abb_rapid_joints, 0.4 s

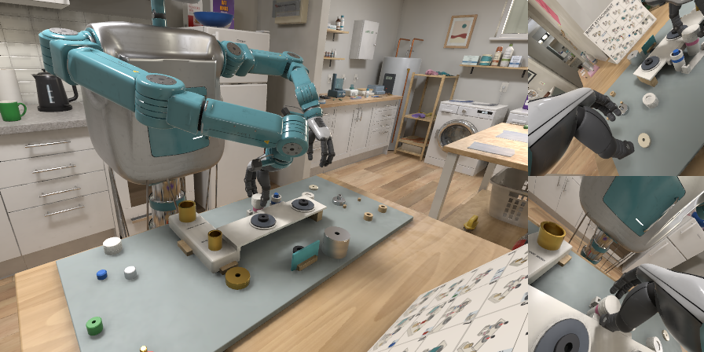R joints 80 -10 -92 37 116 -96 -118, 421 45 90, -3 2 -100, -96 27 4, 42, tips 16 18 125, 24 75 126, 7 75 126. L joints 49 89 -66 129 51 -42 41, 397 342 122, 2 0 -100, -97 26 -2, 52, tips 15 -13 124, 24 -80 125, 6 -80 126. Torso joints 374. Base. Camera 898 -439 436, -63 67 -39, 71 70 5
T_ROB_R: MoveAbsJ [79.9,-10.2,-92.1,37.3,116.0,-96.4,-117.5], vmax, fine, tool0;
T_ROB_R: g_MoveTo 41.7;
T_ROB_R: Set_thumb [15.7,18.4,124.6];
T_ROB_R: Set_index [23.5,75.2,125.8];
T_ROB_R: Set_middle [6.8,74.9,125.6];
T_ROB_L: MoveAbsJ [49.2,88.6,-66.0,128.8,50.8,-42.2,40.8], vmax, fine, tool0;
T_ROB_L: g_MoveTo 51.8;
T_ROB_L: Set_thumb [15.4,-13.3,124.5];
T_ROB_L: Set_index [24.1,-80.0,125.4];
T_ROB_L: Set_middle [6.4,-80.2,125.8];
Set_torso [373.6];
Set_base [0.0,0.0,0.0];

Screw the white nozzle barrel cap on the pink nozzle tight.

T_ROB_R: MoveAbsJ [80.3,-13.1,-93.0,33.2,114.7,-98.8,-121.0], vmax, fine, tool0;
T_ROB_R: g_MoveTo 41.6;
T_ROB_R: Set_thumb [15.6,18.6,124.6];
T_ROB_R: Set_index [23.5,75.1,125.8];
T_ROB_R: Set_middle [6.8,75.7,125.5];
T_ROB_L: MoveAbsJ [49.2,88.7,-66.0,128.8,50.9,-42.0,40.7], vmax, fine, tool0;
T_ROB_L: g_MoveTo 52.2;
T_ROB_L: Set_thumb [15.5,-13.4,124.5];
T_ROB_L: Set_index [24.0,-80.1,125.4];
T_ROB_L: Set_middle [6.3,-80.2,125.7];
